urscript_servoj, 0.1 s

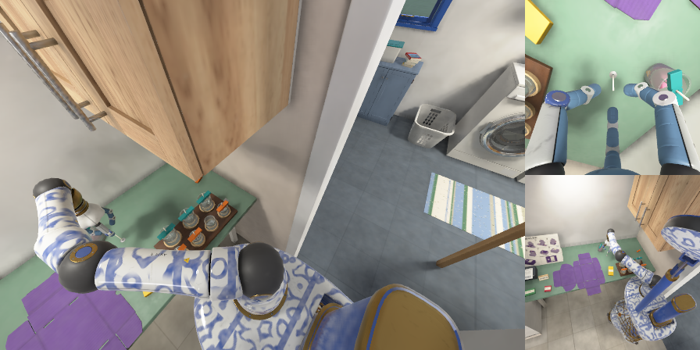R joints -43 81 -75 55 74 83 -11, 652 180 891, -1 0 -100, 100 2 0, 39, tips 0 -28 147, 24 14 146, -23 14 146. Torso joints 573. Base. Head -54 50. Camera -15 89 1593, 38 -52 -77, -81 -59 0
servoj([-0.7429, 1.4213, -1.3038, 0.9541, 1.2958, 1.4494, -0.1961])
rq_move(185)
set_thumb([0.000, -0.028, 0.147])
set_index([0.024, 0.014, 0.146])
set_middle([-0.023, 0.014, 0.146])
set_torso([0.573])
set_base([0.000, 0.000, 0.0000])
set_head([-0.9424, 0.8723])

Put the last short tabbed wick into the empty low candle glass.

servoj([-0.7404, 1.4254, -1.3001, 0.9532, 1.2984, 1.4431, -0.1977])
rq_move(189)
set_thumb([0.000, -0.025, 0.147])
set_index([0.022, 0.012, 0.146])
set_middle([-0.021, 0.012, 0.146])
set_base([0.000, 0.000, -0.0002])
